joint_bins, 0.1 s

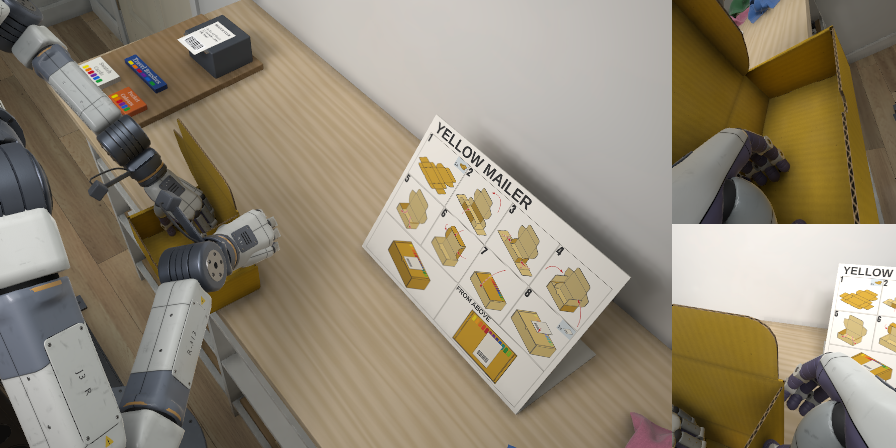R joints -16 49 -28 133 9 -38 72, 374 -128 1022, 13 58 -80, 99 -7 11, 38, tips 14 20 124, 21 73 125, 4 73 125, -12 73 121, -27 75 109. L joints 40 41 -96 110 24 -36 24, 334 38 877, 0 0 -100, -41 91 0, 49, tips 15 -16 124, 21 -81 125, 4 -78 124, -13 -82 122, -27 -84 109. Torso joints 900. Base. Camera 72 -798 1907, 38 51 -77, 80 -60 0

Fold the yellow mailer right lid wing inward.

128 126 127 128 127 127 127 84 128 128 128 128 128 128 128 127 128 128 127 128 128 127 128 128 128 128 128 128 128 128 140 128 128 128 128 128 128 128 128 128 128 128 128 128 128 128 128 128 128 128
